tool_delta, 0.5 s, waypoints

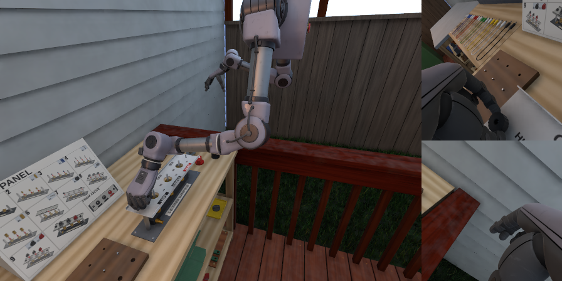R 11 400 1366, 1 100 0, -93 1 36, 96, tips 15 -12 123, 26 105 124, 5 106 125, -16 106 122, -40 102 103. L -260 554 550, 1 100 -1, 54 0 84, 10, tips 14 -29 124, 22 -63 125, 5 -44 66, -12 -41 58, -27 -38 53. Base. Camera 686, -2 49 87, 100 4 0

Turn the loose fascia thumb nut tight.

R501500500500500500500t500500500 L504497499500501622490t502490497i499510497m500499497r500499498l500499499 B500500500
